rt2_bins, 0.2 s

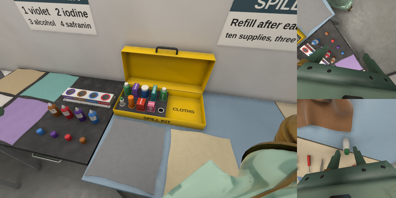R -32 -688 72, -2 -19 -98, 99 -13 0, 40. L 484 225 319, 0 0 -100, 0 100 0, 110. Base. Head -31 46. Camera 121 -42 568, 59 -36 -72, -52 -85 0

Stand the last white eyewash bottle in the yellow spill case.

0 128 128 118 128 128 128 162 128 128 128 128 128 128 0 128 128 128 128 128
